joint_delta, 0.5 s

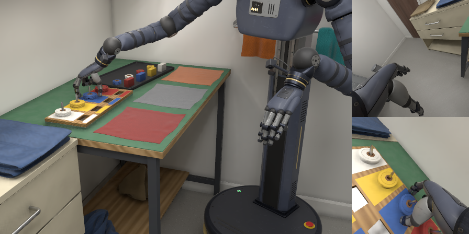R joints 12 52 -15 82 24 -61 56, 523 -546 40, -1 0 -100, 72 -70 -1, 70, tips 15 4 125, 23 89 126, 6 89 126, -10 41 65, -22 40 59. L joints -3 29 -2 124 21 -81 17, 454 287 113, 0 0 -100, -100 0 0, 96, tips 15 12 123, 21 -106 124, 4 -106 125, -13 -107 122, -28 -104 102. Torso joints 776. Base. Camera 1400 845 596, -65 -66 -38, -71 70 0

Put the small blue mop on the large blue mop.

R499539526561537441495501t500500500i500500500m500500500r500499501l500499501 B500500500
